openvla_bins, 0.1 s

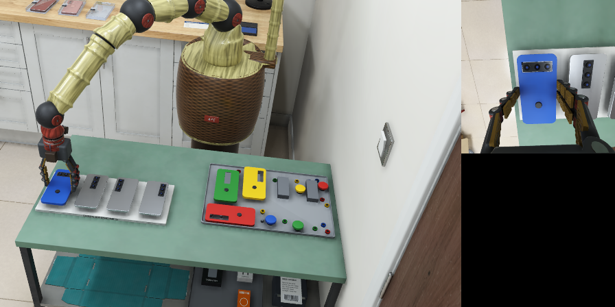R -574 99 1683, -9 78 62, 99 11 1, 82. Base. Camera 1220, 9 -78 -62

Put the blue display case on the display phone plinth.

128 128 128 128 128 128 177 128 128 128
